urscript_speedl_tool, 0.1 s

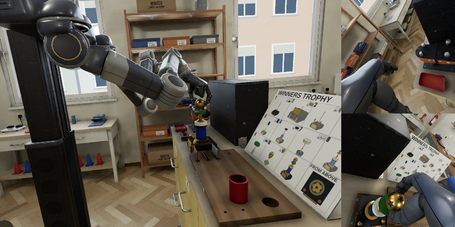R 123 136 864, 0 100 1, 95 0 -32, 39, tips 13 19 124, 24 73 125, 6 73 125, -10 43 56, -22 42 51. L -43 101 1203, 0 100 0, -64 0 -77, 96, tips 15 12 123, 21 -106 124, 4 -106 125, -13 -107 122, -28 -104 102. Base. Camera 361, -1 20 98, 100 7 0

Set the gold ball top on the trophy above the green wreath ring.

speedl(in_tool([-0.005, 0.002, 0.001, -0.02, 0.00, 1.06]), a=5) # right
rq_move(192) # right
set_thumb([-0.009, -0.059, 0.010]) # right
set_index([0.006, 0.034, 0.005]) # right
set_middle([0.000, 0.027, 0.006]) # right
set_ring([0.000, 0.000, 0.000]) # right
set_little([0.000, 0.000, 0.000]) # right
speedl(in_tool([0.004, 0.001, -0.001, 0.00, 0.00, 0.00]), a=5) # left
rq_move(0) # left
set_thumb([0.000, 0.000, 0.000]) # left
set_index([0.000, 0.000, 0.000]) # left
set_middle([0.000, 0.000, 0.000]) # left
set_ring([0.000, 0.000, 0.000]) # left
set_little([0.000, 0.000, 0.000]) # left
set_base([0.000, 0.000, 0.00])
